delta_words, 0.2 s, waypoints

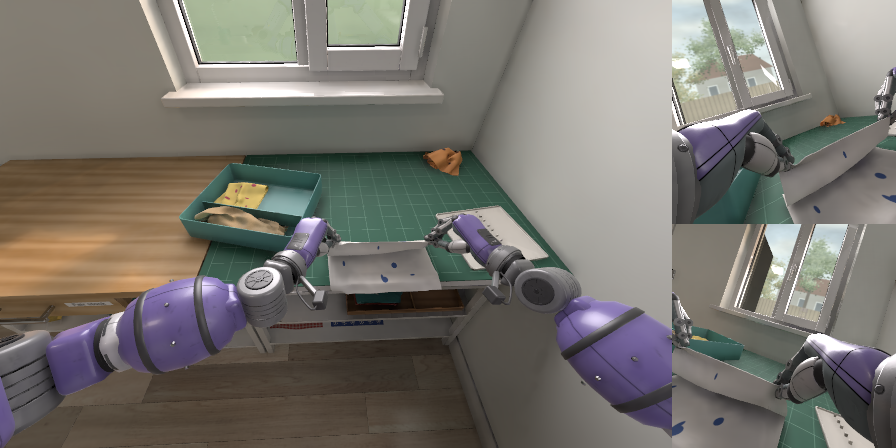R 217 430 387, -46 73 51, -12 -62 77, 0, tips 14 40 125, 23 48 125, 4 47 125, -13 47 121. L -5 431 380, 43 73 53, -9 62 -78, 0, tips 13 -46 124, 22 -50 126, 2 -51 126, -13 -47 122. Base. Head 2 45. Camera 514, 0 71 71, 100 0 0

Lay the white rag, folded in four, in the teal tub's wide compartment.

R right 1 down 11 near 17 tipaway 2 ccw 1 open 1t503521492i497489496m500494497r500500500 L right 1 down 11 near 17 tipaway 2 tipright 1t506468483i496522489m502511493 E499500
